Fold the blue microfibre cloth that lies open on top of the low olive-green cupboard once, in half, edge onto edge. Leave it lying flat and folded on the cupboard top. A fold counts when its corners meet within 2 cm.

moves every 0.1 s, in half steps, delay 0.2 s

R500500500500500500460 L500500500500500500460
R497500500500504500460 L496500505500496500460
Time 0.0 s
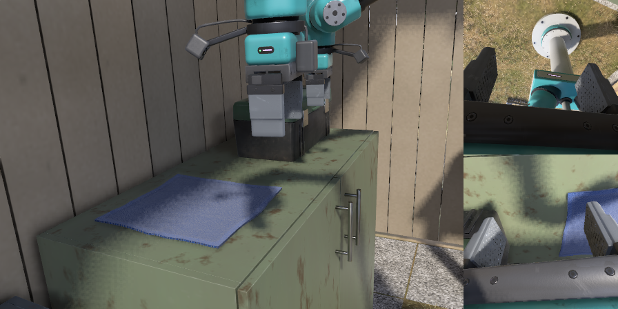C515 R550540501501600500466500406094 L514527380500600500534500594094

R492500496500510500460 L493500513500492500460
R482502493498522501460 L482504529501482502460
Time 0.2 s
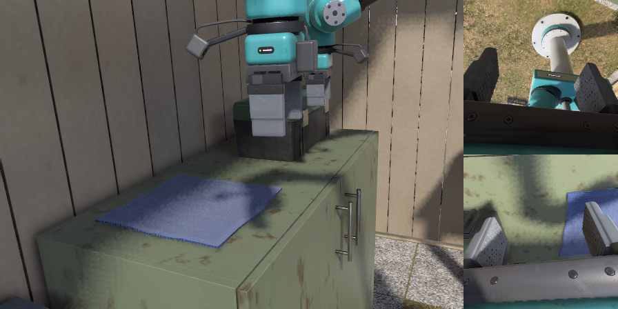C515 R549540501501600500464500407077 L513527381500600500532500595078

R473506491500536503460 L473508546503470500460
R464514490500548503468 L464518561503460500468
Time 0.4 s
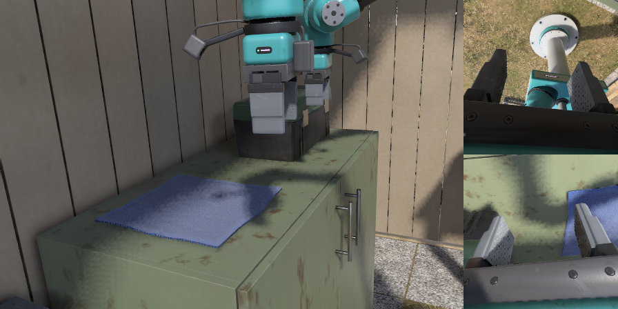C515 R547541500500600499454499411059 L511527385500600500524500597060

R460520488498556504500 L458528570503452500500
R456528489498560504500 L456540574504450502500
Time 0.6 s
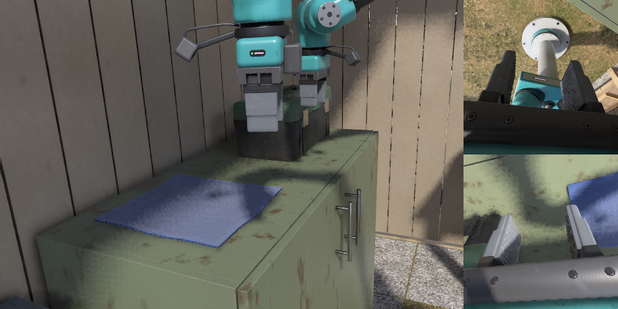C515 R544542499499600500442499418046 L508528390500600501513499599046

R457536487498562504500 L458548573504450502500
R462542486498560504500 L462554565504450502500
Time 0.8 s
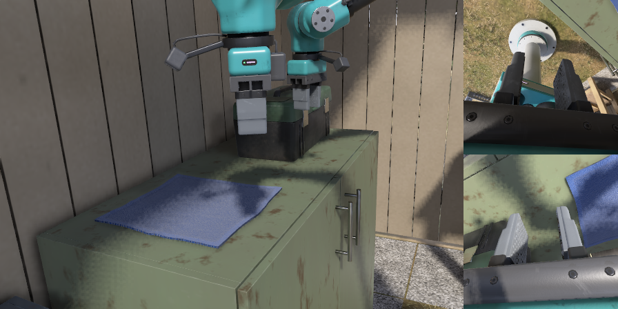C515 R539545498498600499425498434032 L503533398499600502493498600032

R463546488498560504500 L463564564504450502500
R467550490498558504500 L465568557504450502500
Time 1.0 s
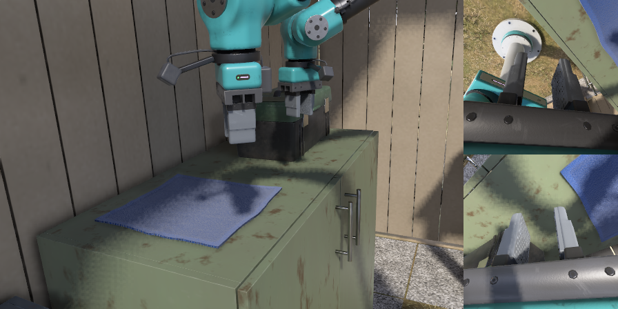C515 R535549496496600500412497452032 L499539405498600503475497597032

R468554492500558503500 L469574552504452502500
R473556491500558503500 L473578544504452502500
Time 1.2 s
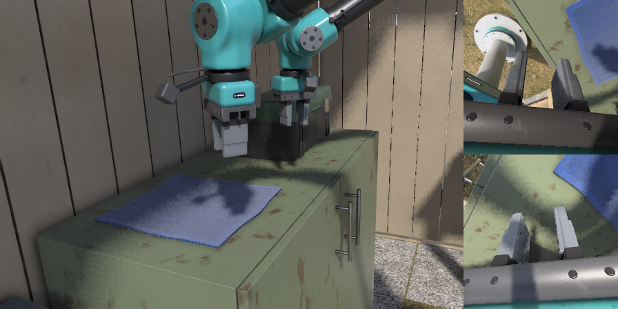C515 R531555495495600500404495473032 L495546412497600503457496590032

R477560493498558504500 L475584540504452502500
R481562495498558504500 L480584533504452502500
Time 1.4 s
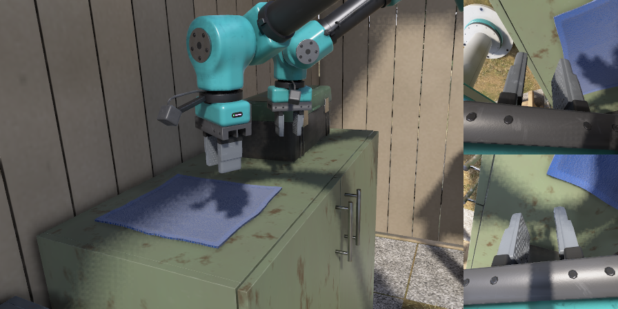C515 R528561494495600501400495495032 L492555417496600504441494581032

R484564495498556504500 L485584527503452500500
R489560496500550503500 L489580519503456500500
